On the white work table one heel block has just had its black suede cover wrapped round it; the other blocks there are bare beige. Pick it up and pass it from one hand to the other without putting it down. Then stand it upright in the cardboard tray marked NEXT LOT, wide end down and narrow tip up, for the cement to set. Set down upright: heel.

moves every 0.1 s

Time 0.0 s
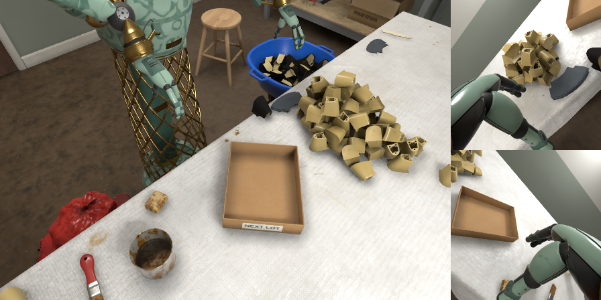C550 R464617382500600500569500428081t513490603i518589604m503590605e397549398 L552638489500600500431500572081t513510603i518411604m503411605e523545495

R499500501 L499500501
Re504497501
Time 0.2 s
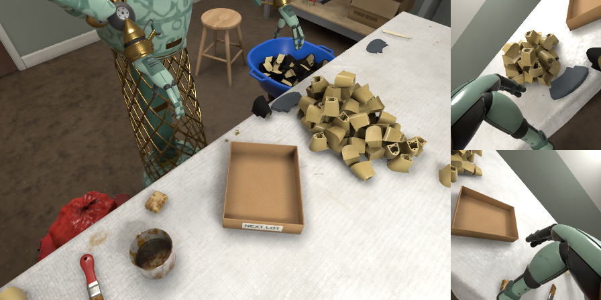C550 R464617382500600500569500428081t513490603i518589604m503590605e397549398 L552638489500600500431500572081t513510603i518411604m503411605e523545495

Re507492505
Rt500501500i500499500m500499500e509488508 L499500500t500499500i500501500m500501500
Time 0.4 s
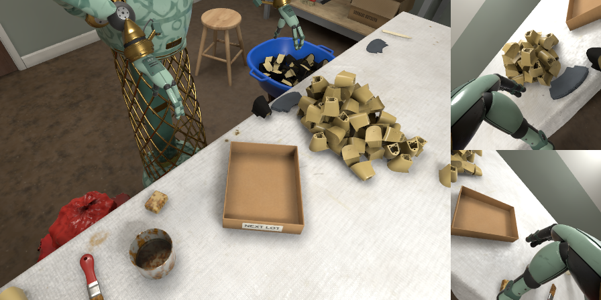C550 R464617382500600500569500428081t513490603i518589604m503590605e398547399 L552638489500600500431500572081t513510603i518411604m503411605e523545495

R502500502502497496500t500505501i500495501m500495500 L496500496500504498500t500495501i500505501m500505500
R508500505505492491500t500504501i500494501 L490502491500511496500t500496501i500506501
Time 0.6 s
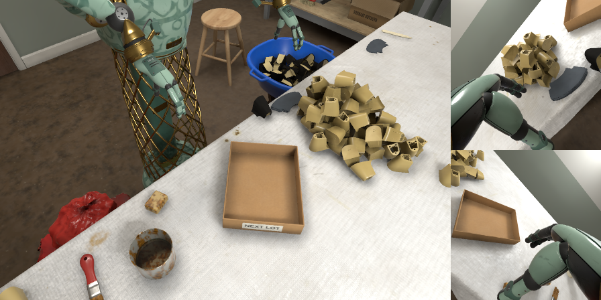C550 R466617383504600503572499430081t513493604i518586605m503587605e398546400 L552639488502600500434501575081t513507604i518414605m503413605e523545494

R512501506506489488500t500507501i500493501m500495500 L486503486500516496500t500495501i500505501m500505500
R513501506506488487500m500495500 L486502485500517496500t500494501i500503501m500501500
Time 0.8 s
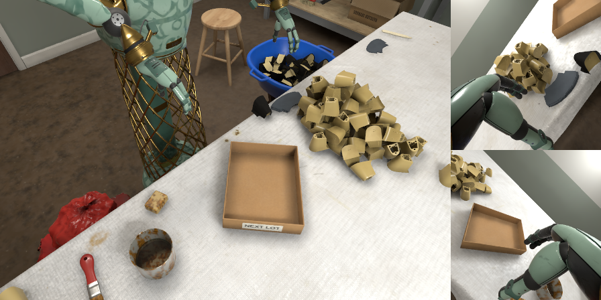C550 R469617384511599507576496435077t513494604i518582605m503585605e396549398 L549639485504600500442503581077t513506604i518417605m503415605e523546493

R513501506507488486500t500502500i499500500m500499500 L486503485500517495500t500482502i500510502m500505501
R513501507507488486500t500512501i500493501m500496500 L486504486499517495500t500494501i500504500m500503500
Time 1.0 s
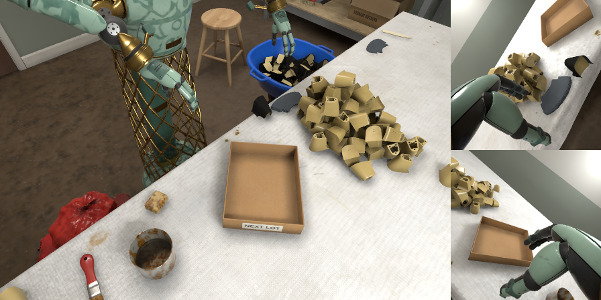C550 R473617386522596515582490444072t513498605i517581606m503583605e394553395 L546640481509600499456505590064t513496606i518422607m503418606e523547492

R513501507507489487500t500501500i500501500m500499500 L487504487499517496500t500485501i500510501m500506500
R514501508507489487500t500512501i500492501m500495500 L487504487500517496500t500502499i500497499m500501499
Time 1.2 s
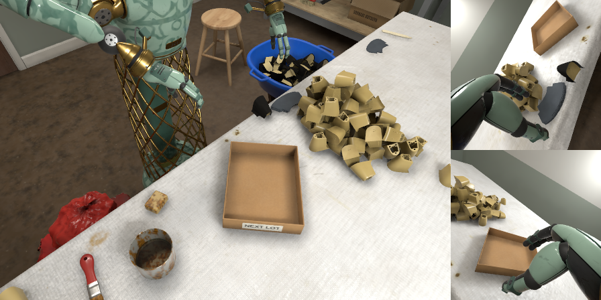C550 R476617387530593523585484450065t513502605i518579606m503581605e394556394 L543641478512599497469506595056t513492606i518426607m504421605e524548491

R514501508506488486500t500496499i500502499m500499500 L487504486500516495500t500509499i500494499m500498500
R514501507506488486500e524494495 L488504486499516495500t500512498m500497500
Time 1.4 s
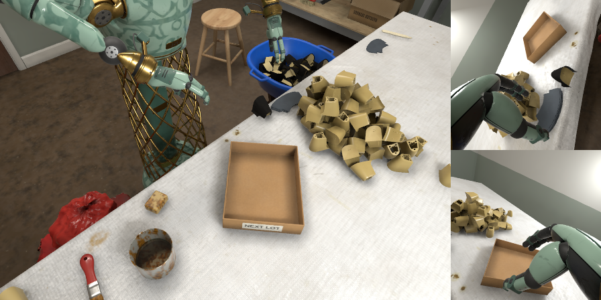C550 R480618389537588530588477458062t513504605i517577606m503579605e397555393 L541642474516599496481507598065t513498606i518421606m504419605e524548489

R514501507507489487500e522502491 L488505487499517496500
R514501508508488487500 L488505487500517495500
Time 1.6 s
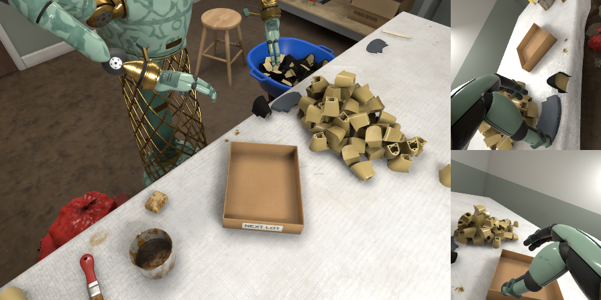C550 R483618390543582538589471464067t513500604i518579605m503580605e402555391 L538643471518598493495508600071t513502604i518419606m504418605e524550487

R514501508507488486500 L488505486500517495500
R514501508507488486500 L487505486500517496500
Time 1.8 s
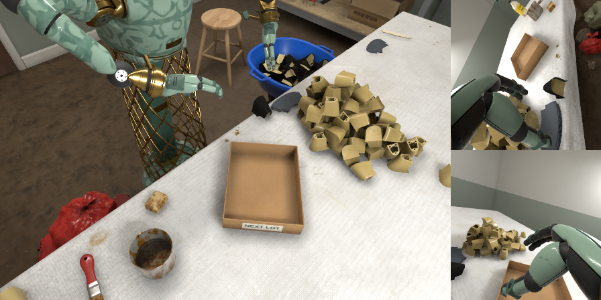C550 R487618392547575547588463471068t513499604i518580605m503580605e406558388 L536644468521597491508508599072t513503604i518419606m504418605e525551485

R514501507507489487500 L488506486500516496500
R514501507507489487500 L489506487499516495500
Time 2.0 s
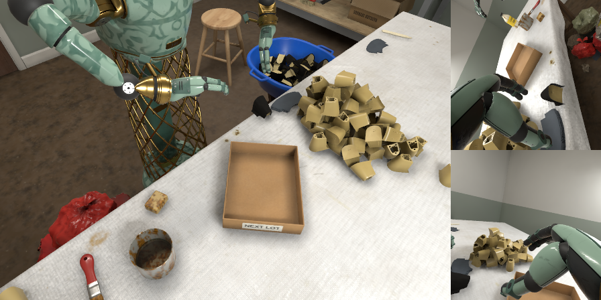C550 R489618393549570553587458475068t513499604i518580605m503580605e410562386 L534645465522597489517507598072t513503604i518419606m504418605e524552482

R515501508507488486500 L489507487499517495500
R515501508506488486500 L489507487500517496500
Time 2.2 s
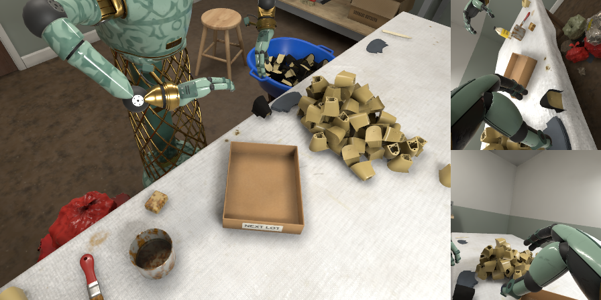C550 R494618395550559563583448482068t513499604i518580605m503580605e415567383 L531647461525596484534507594072t513503604i518419606m504418605e524553479

R515502507506489487500 L490508487500516496500
R516502507507489487500 L490509487500516495500
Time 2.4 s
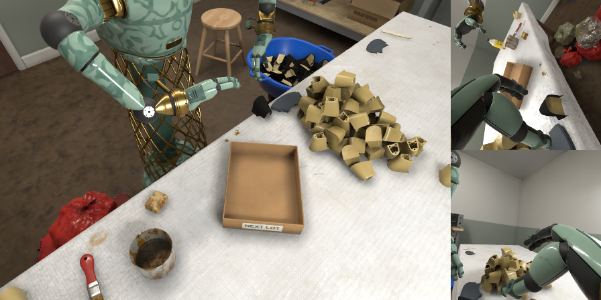C550 R497618397550551570579441486068t513499604i518580605m503580605e420572382 L529649457526595482545505589072t513503604i518419606m504418605e524555477

R516501508507489487500 L491509487500517495500
R515501508507489487500 L492510487499517495500
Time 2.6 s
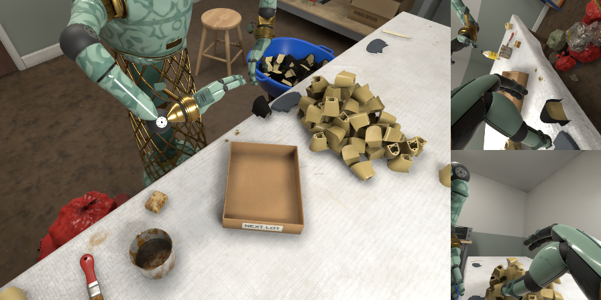C550 R501618398548542577574434490068t513499604i518580605m503580605e427579382 L527651454527594478557503582072t513503604i518419606m504418605e523557473

R515501508507489487500 L493512488499517495500
R516502508506489487500 L495513490500516496500
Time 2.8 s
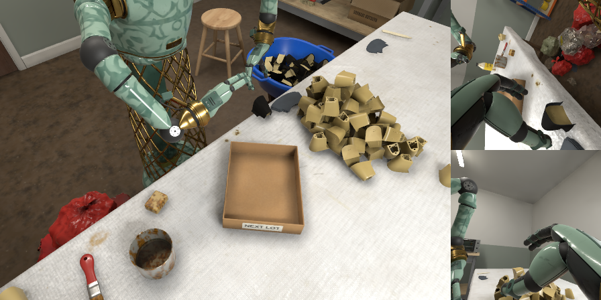C550 R504618400546535582570429492068t513499604i518580605m503580605e433586383 L526653452528593475565501576072t513503604i518419606m504418605e523559471

R513501507505490488500 L497511493500514496500
R507500505504493491500 L499508496500510497500
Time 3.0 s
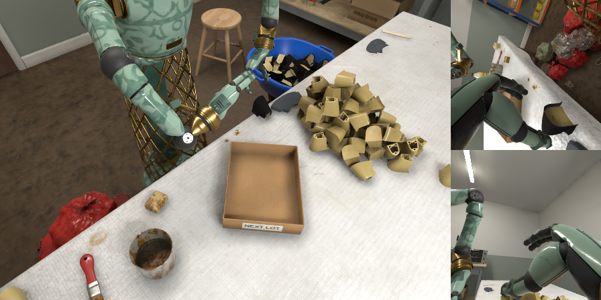C550 R507619401541526588562422495068t513499604i518580605m503580605e440593387 L526656449527592472574499567072t513503604i518419606m504418605e522562469

R504500503503495494500 L500505499500508498500
R504500502503496494500 L500504500500507498500
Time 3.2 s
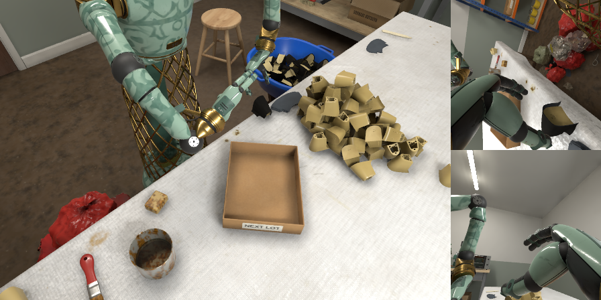C550 R509619401538522590559419495068t513499604i518580605m503580605e444599390 L526657449527592470578498563072t513503604i518419606m504418605e522563468

R502499504503496495500 L500504499499506498500
R499499505502498497500 L499503499499504499500
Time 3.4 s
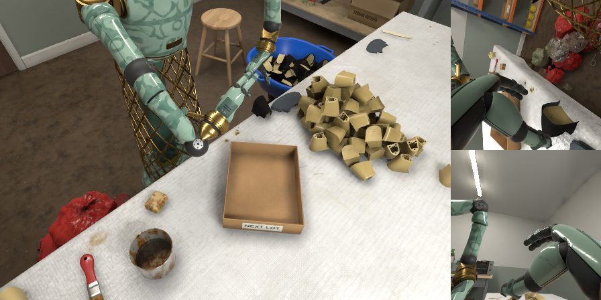C550 R509619402536519591556418495068t513499604i518580605m503580605e448606395 L526658449527591468581497559072t513503604i518419606m504418605e523564467

L499501501
hold
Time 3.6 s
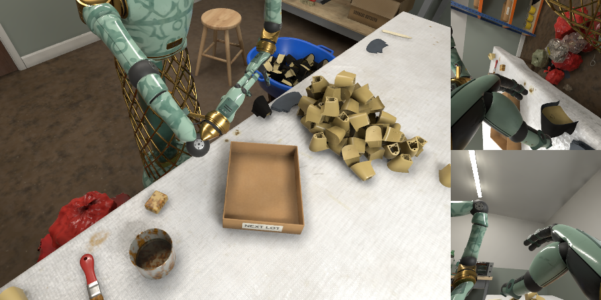C550 R510619402536518591556417494068t513499604i518580605m503580605e449608397 L526658449526591468581497559072t513503604i518419606m504418605e523565467

hold
hold
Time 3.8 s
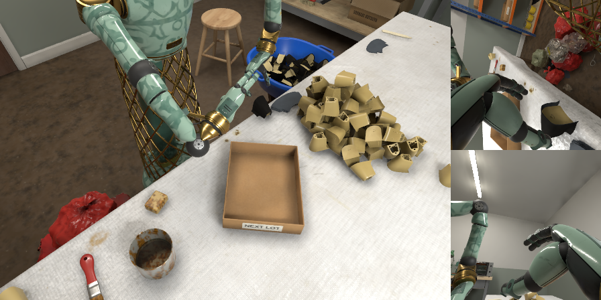C550 R510619402536518591556417494068t513499604i518580605m503580605e449608397 L526658449526591468581497559072t513503604i518419606m504418605e523564467

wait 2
L498499501
hold
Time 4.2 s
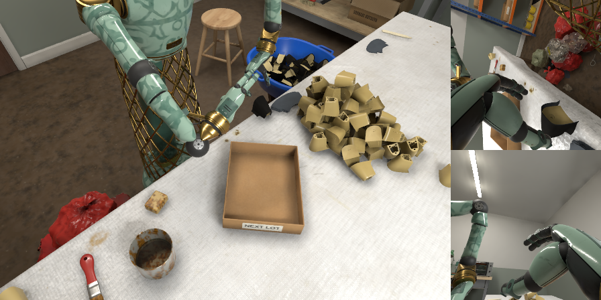C550 R510619402537518591556417494068t513499604i518580605m503580605e449608397 L526658449526591468581497559072t513503604i518419606m504418605e523564467

hold
L499502500t500498500m500501500
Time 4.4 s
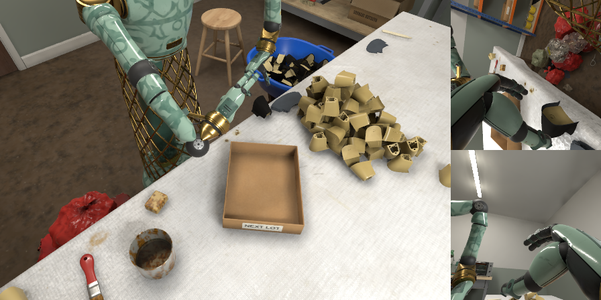C550 R510619402537518591556417494068t513499604i518580605m503580605e449608397 L526658449527591468581497559072t513503604i518419606m504418605e523564467

L502513496t500493500i500504500m500505500
L506524492
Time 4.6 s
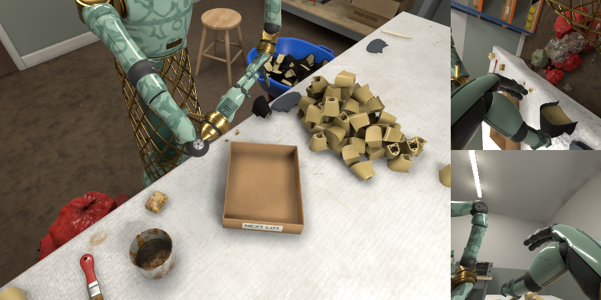C550 R510619402537518591556417494068t513499604i518580605m503580605e449608397 L526659448526591468581497559071t513502604i518419606m504419605e523567467

L508529491501500499500t500494500i500504500m500505500
L507528491t500494500i500503500m500505500
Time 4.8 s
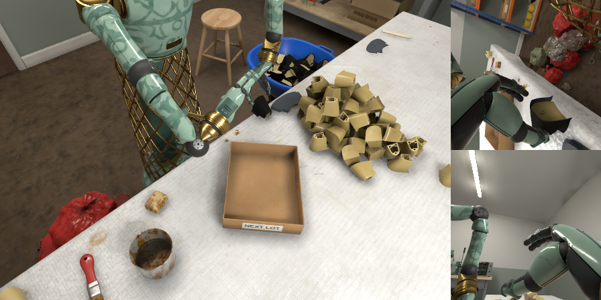C550 R510619402537519591556417494068t513499604i518580605m503580605e449608397 L528665446527591468581497559062t513497604i518422606m504422605e525573465

L505523492t500494500i500504500m500505500
L504517494t500494500m500505500
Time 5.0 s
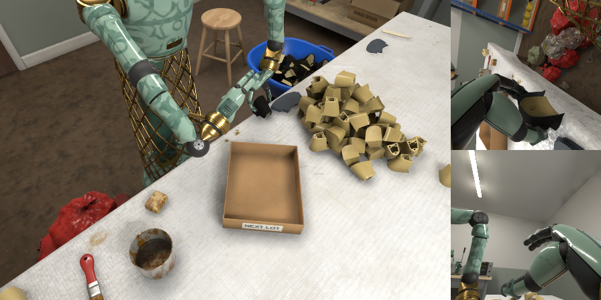C550 R510619402537519591556417494068t513499604i518580605m503580605e449608397 L530672444527591469581496559055t513493604i518425606m504426605e525578465

L501509497t500495500i500504500m500505500
L499503500t500495500i500504500m500505500
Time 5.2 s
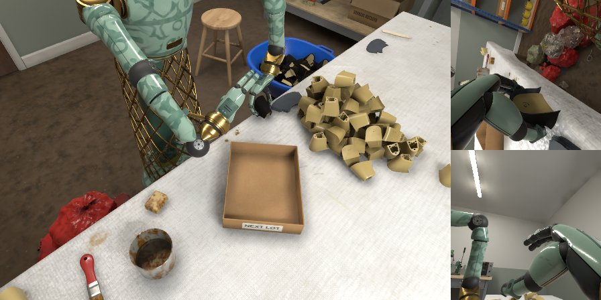C550 R510619402537519591556417494068t513499604i518580605m503580605e449608397 L531675443527591469581496559050t513490604i518427606m504429605e526581465

Li500504500m500505500
Lt500496500i500504500m500505500
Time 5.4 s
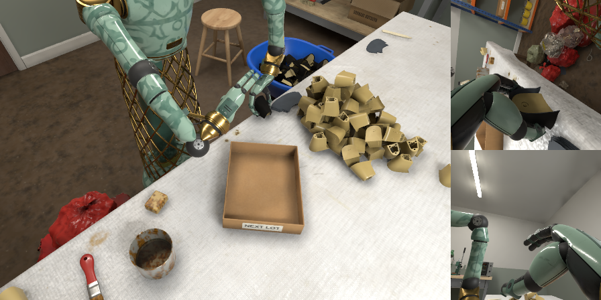C550 R510619402537519591556417494068t513499604i518580605m503580605e449608397 L531675443527591469581496559045t513488604i518429606m504432605e526581465

Lt500496500i500504500m500505500
Li500504500m500505500
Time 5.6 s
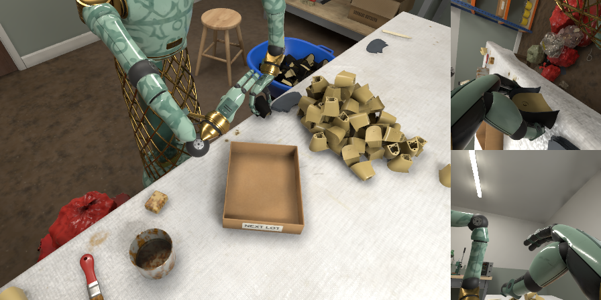C550 R510619402537519591556417494068t513499604i518580605m503580605e449608397 L531675443527591469581496559041t513487604i518432606m504435605e526581465

Lt500496500i500505500m500505500
Lt500496500i500505500m500505500
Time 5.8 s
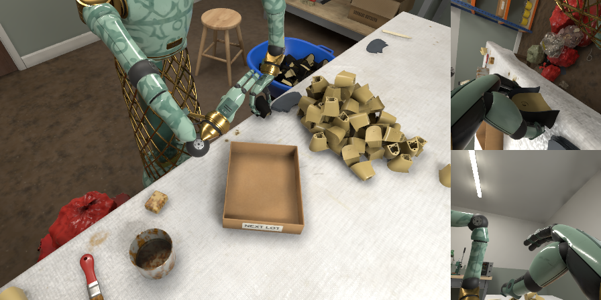C550 R510619402537519591556417494068t513499604i518580605m503580605e449608397 L531675443527591469581496559039t513487604i518434606m504437606e526581465

Li500506500m500506500
Lt499500500i500506500
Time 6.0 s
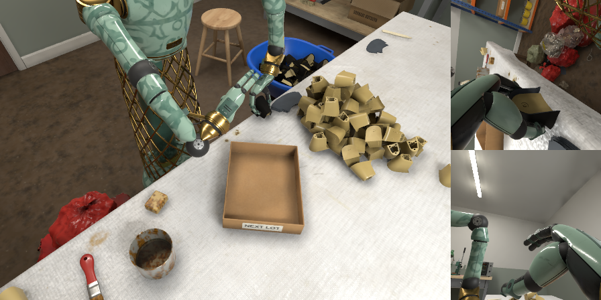C550 R510619402537519591556417494068t513499604i518580605m503580605e449608397 L531675443527591469581496559038t513487605i518435606m504438606e526581465

L499498501t500499500i500507500m500504500
L499491501499501501500i500508499m500501499
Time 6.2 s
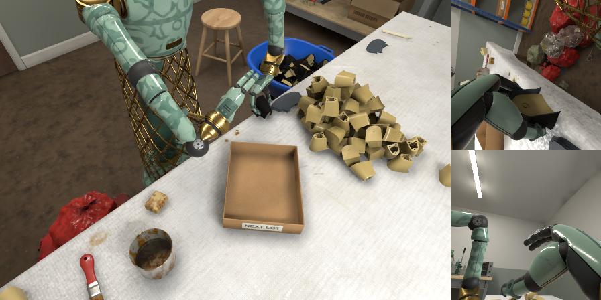C550 R510619402537518591556417494068t513499604i518580605m503580605e449608397 L531675443527591469581496559038t513489605i518437606m504440606e526581465

L499483500496503503500t500498500i500508499
L498475500493507506500i500504499m500502499
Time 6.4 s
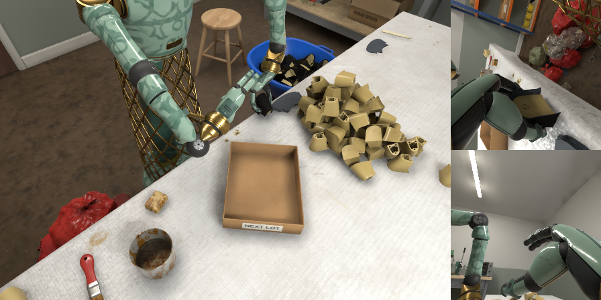C550 R510619402537518591556417494068t513499604i518580605m503580605e449608397 L531671442525591466582499557039t513491605i518439606m504441605e526578465

L496470499490510508500t500492499i500506498m500504499
L495468498489511509500
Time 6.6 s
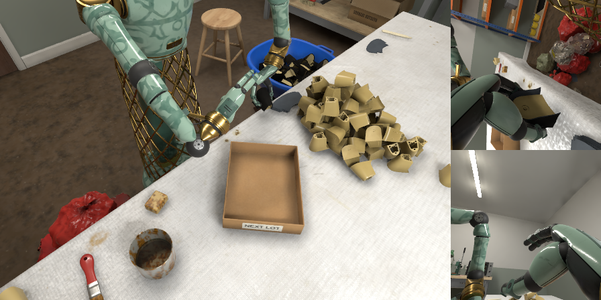C550 R510619402537518591556417494068t513499604i518580605m503580605e449608397 L530664442516589458586508550038t513491605i518440606m504442605e527575467

L494468496489511509500
L493469494489512509500
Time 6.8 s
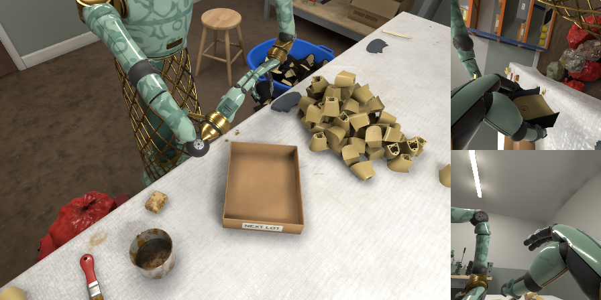C550 R510619402537519591556417494068t513499604i518580605m503580605e449608397 L529657441506586449589518542038t513491605i518440605m504442605e528573469

L493470494489512509500
L492470493488511509500
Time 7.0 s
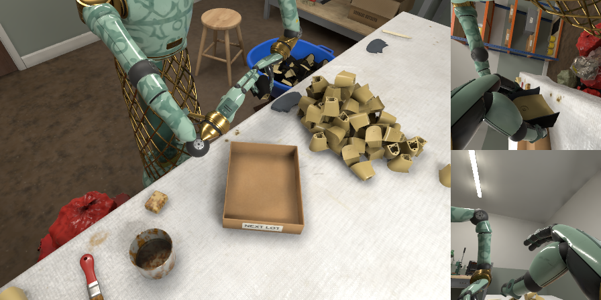C550 R510619402537518591556417494068t513499604i518580605m503580605e449608397 L527650439495581442591528531038t513491604i518440605m504442605e528571471

R496498504 L491471492488511509500
R498499511 L491471492488511509500
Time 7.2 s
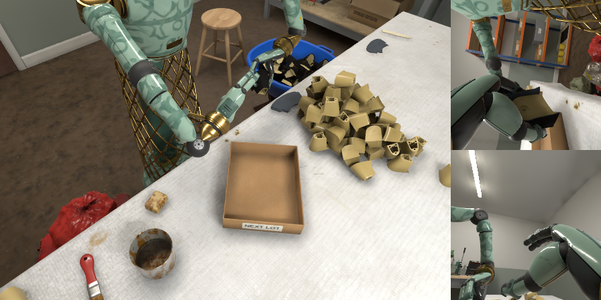C550 R510619402537518591556417494068t513499604i518580605m503580605e449608397 L525643437484575436591536521038t513491604i518440605m504442605e529570472

R501500519 L490471491488512509500
R501501522499499500500 L489472491489512509500
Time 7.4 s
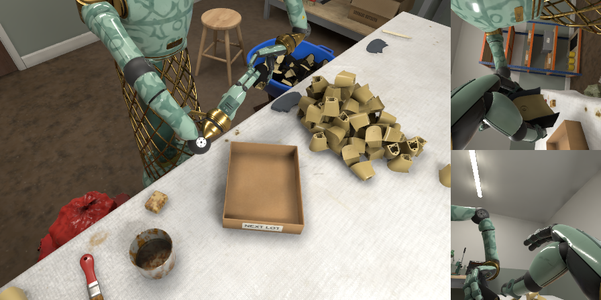C550 R511619405537518591556417494068t513499604i518580605m503580605e447603394 L523636435473568432589544509038t513492604i518440605m503442605e529570472

R501501521 L489473491489511509500
R501501518 L491478492488511509500
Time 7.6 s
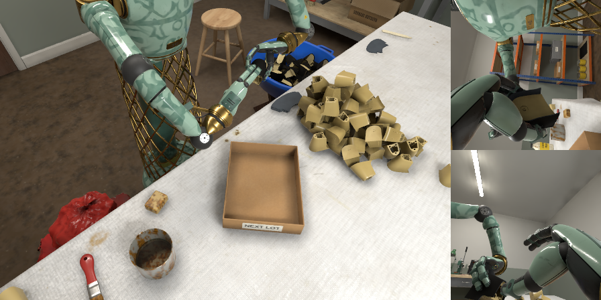C550 R512620410536519591556417495068t513499604i518580605m503580605e447601393 L521630432463560429586550497038t513492604i518440605m503442605e529570472

R501501514 L492484493489511509500e507517504
R500500508 L495491497494506506500e507513506
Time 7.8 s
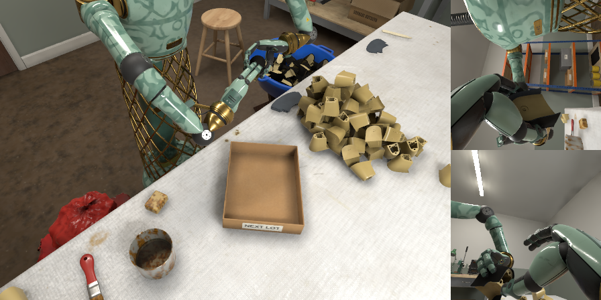C550 R512620413536519591556417495068t513499604i518580605m503580605e448601393 L519626431452551428582555485038t513492604i518440605m503442605e530573473

R498499504
L498499501499500500500
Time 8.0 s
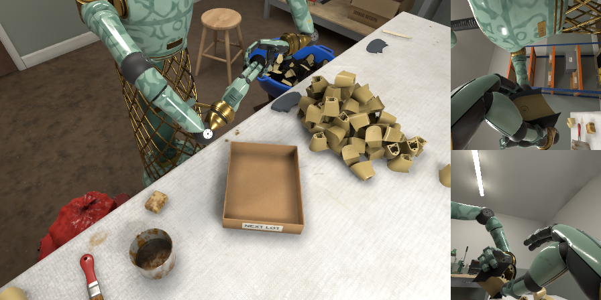C550 R513621413536519591556417496068t513499604i518580605m503580605e447600393 L519625431451549428581557483038t513491604i518440605m503442605e531574474

hold
hold
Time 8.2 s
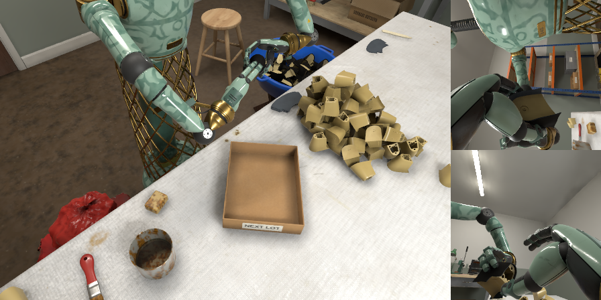C550 R513620413536519591556417496068t513499604i518580605m503580605e447600393 L519625431451548428581556483038t513491604i518440605m503442605e531574474

hold
R497498502 L498500500
